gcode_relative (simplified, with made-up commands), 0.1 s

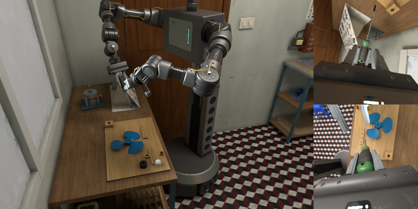R 534 -16 273, 1 54 -84, 100 -7 -3, 33. L 532 67 289, -1 -78 -62, 100 -1 0, 44. Base. Camera 1038 1063 842, -48 -71 -52, -82 57 -2

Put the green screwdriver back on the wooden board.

T1 G91 G1 X-0.5 Y1.5 Z-0.5 A0.2 B-0.2 C0.4 S19.6
T2 G91 G1 X-0.1 Y0.0 Z0.0 A0.0 B0.1 C0.5 S44.4
